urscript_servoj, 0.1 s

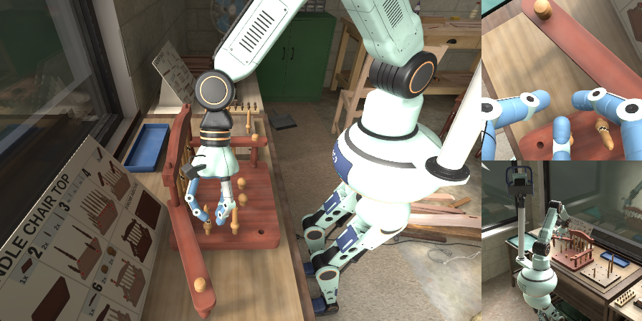R joints -25 34 97 34 36 54, 475 324 198, 3 42 -91, 56 -76 -34, 23, tips 0 -21 145, 17 10 144, -15 9 144. Torso joints 301. Base. Camera 439 707 633, -3 -79 -61, -100 3 1
servoj([-0.4294, 0.5972, 1.6995, 0.6019, 0.6243, 0.9388])
rq_move(213)
set_thumb([0.000, -0.021, 0.145])
set_index([0.017, 0.010, 0.144])
set_middle([-0.015, 0.009, 0.144])
set_torso([0.301])
set_base([0.000, 0.000, 0.0000])

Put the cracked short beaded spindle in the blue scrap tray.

servoj([-0.3751, 0.5684, 1.7876, 0.7892, 0.6033, 0.6380])
rq_move(195)
set_thumb([0.000, -0.025, 0.147])
set_index([0.022, 0.012, 0.147])
set_middle([-0.021, 0.012, 0.147])
